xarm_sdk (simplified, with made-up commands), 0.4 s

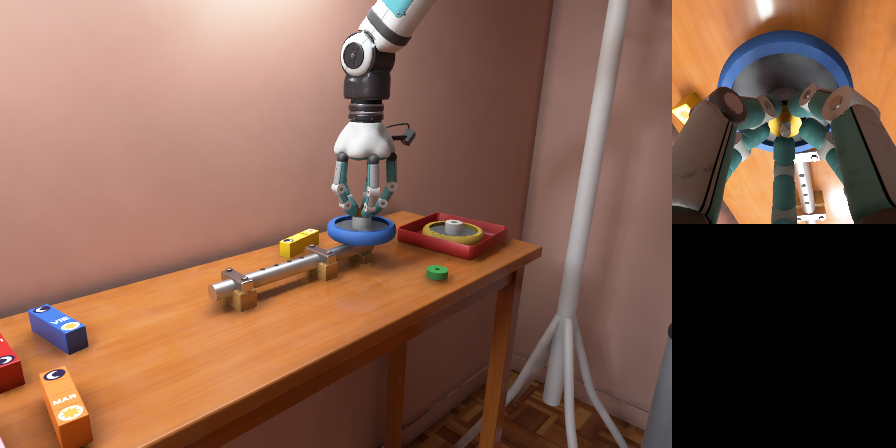R 701 -2 102, 0 0 -100, -32 95 0, 23, tips 0 -16 147, 17 -5 147, 12 17 147, -13 18 146, -19 -6 146. Camera 226 644 311, 61 -74 -29, -77 -64 1
arm.set_servo_cartesian([700.6, -2.2, 101.6, 180.0, 0.2, -161.2])
arm.set_gripper_position(124)
arm.move_thumb(0.0, -16.4, 147.1)
arm.move_index(17.5, -5.4, 147.0)
arm.move_middle(11.8, 16.7, 147.1)
arm.move_ring(-12.6, 17.7, 146.4)
arm.move_little(-18.9, -6.0, 146.1)

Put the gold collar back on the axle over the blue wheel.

arm.set_servo_cartesian([700.3, -2.3, 101.0, 180.0, 0.1, -161.2])
arm.set_gripper_position(184)
arm.move_thumb(0.0, -24.2, 147.2)
arm.move_index(23.9, -7.5, 146.9)
arm.move_middle(15.1, 21.4, 147.2)
arm.move_ring(-17.0, 23.5, 146.5)
arm.move_little(-25.6, -8.2, 146.2)
